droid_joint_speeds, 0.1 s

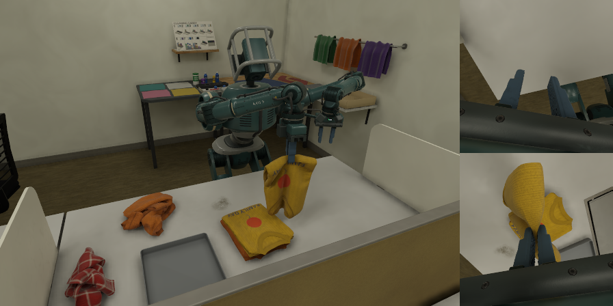R joints 108 12 -81 54 92 -107 -37, 578 -99 281, 11 -2 -99, 98 -18 11, 6. L joints 133 60 -115 126 -66 90 33, 339 235 189, -1 1 -100, -47 -88 0, 36. Torso joints 259. Base. Camera 1251 -552 706, -83 30 -46, 34 94 0

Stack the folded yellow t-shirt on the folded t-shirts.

[-0.01, 0.10, 0.02, -0.07, -0.06, 0.02, -0.63, 0.94, 0.00, 0.00, 0.00, 0.00, 0.00, 0.00, 0.00, 0.67, 0.000, 0.000, 0.000, 0.00]
